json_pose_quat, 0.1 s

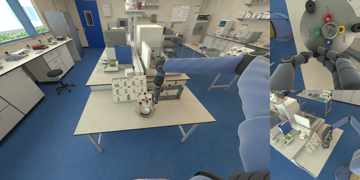R 699 -269 1004, 0 0 -100, 98 -19 0, 12, tips 0 -18 176, 15 17 177, -15 16 178. Base. Camera 141 -18 1639, 76 -9 -65, -12 -99 0
{"arm": {"position": [0.699, -0.269, 1.004], "rotation": [0.001, 0.773, 0.635, -0.002], "gripper": 0.012, "thumb": [0.000, -0.018, 0.176], "index": [0.015, 0.017, 0.177], "middle": [-0.015, 0.016, 0.178]}, "base": [0.000, 0.000, 0.000]}

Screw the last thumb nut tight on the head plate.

{"arm": {"position": [0.700, -0.268, 1.003], "rotation": [0.000, 0.753, 0.658, -0.002], "thumb": [0.000, -0.019, 0.176], "index": [0.015, 0.018, 0.177], "middle": [-0.015, 0.017, 0.178]}}
